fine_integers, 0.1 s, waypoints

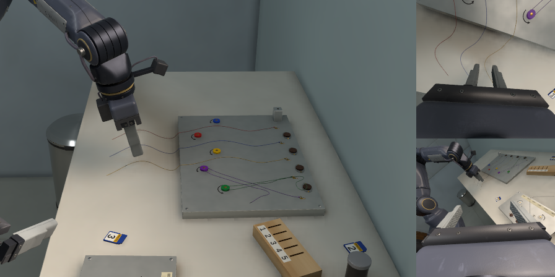R 438 -91 1013, 7 91 -42, 91 -23 -34, 110. L 437 330 841, 19 10 -98, 48 -88 0, 28. Camera 768 -531 1397, -18 84 -51, 97 22 3
43763,-9129,101279,-17853,-10985,-7917,11000,43745,33016,84096,-29794,-7561,-3210,2784

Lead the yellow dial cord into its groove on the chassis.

43737,-9120,101275,-17839,-10995,-7919,11000,43952,33248,82189,-30168,-8579,-399,2784
